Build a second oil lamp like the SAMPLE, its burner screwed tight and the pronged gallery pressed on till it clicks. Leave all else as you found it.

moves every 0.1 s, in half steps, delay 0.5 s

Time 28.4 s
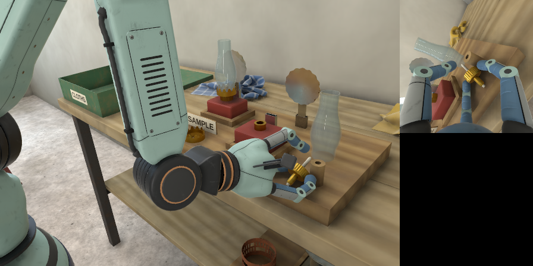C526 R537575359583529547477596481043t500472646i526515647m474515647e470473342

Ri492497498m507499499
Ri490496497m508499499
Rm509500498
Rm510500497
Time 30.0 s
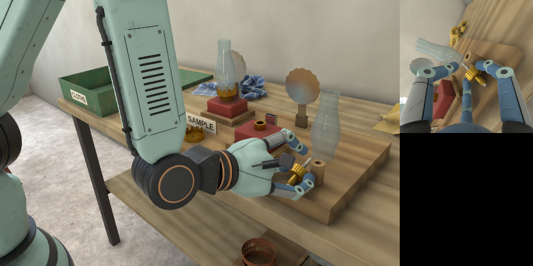C526 R537575359583529547477595482036t500475646i525514648m480513646e469472342

hold
R500500500
hold
R501498502496500498500
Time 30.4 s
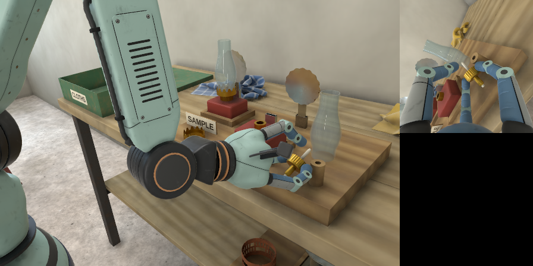C526 R536570359583529547477596481035t500475646i523514647m478511647e464468343

R502494503479494491500
R499488506458486483500
R499482508441476476500
R501480509427470471500
R503482508419466467500
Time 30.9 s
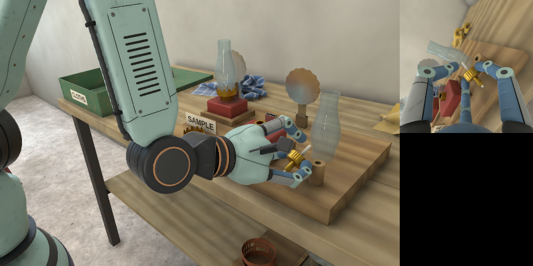C526 R536569359583529547477596482035t500475646i522514647m478510648e463468344

R505484506419464467500
R505486504420462469500
R504490499420460469500
R505492496423458469500
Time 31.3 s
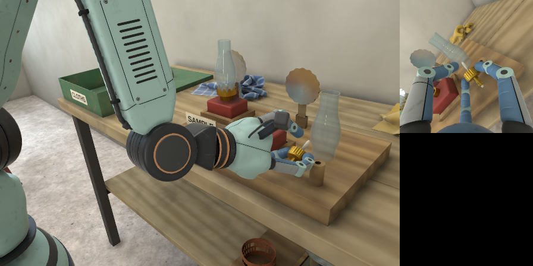C526 R536567361582533546491588453035t500475646i522514647m478510648e458465345

R508494494423456469500
R510498493425454468500
R510500490426454470500
R511500487426452470500
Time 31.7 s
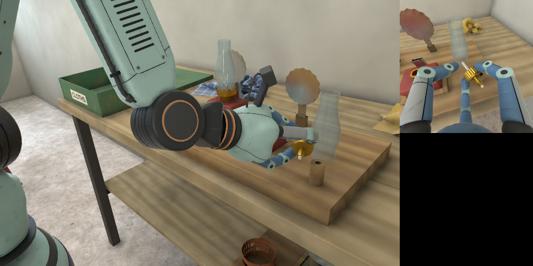C526 R537564362579541546527544414035t500475646i522514647m478510648e450461347

R511500487427450471500
R511500485429448470500
R511502485430448472500
R509500486430446472500
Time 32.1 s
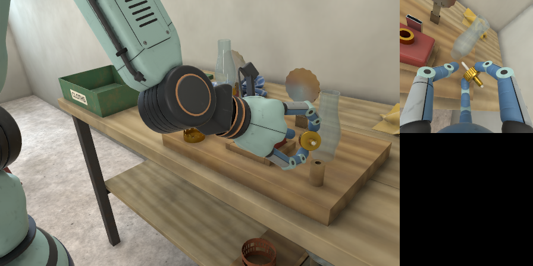C526 R538563361575549545559482421035t500475646i522514647m478510648e447459347

R509500489434446474500
R507500490447454479500
R505498494461466484500
R502498496479482491500
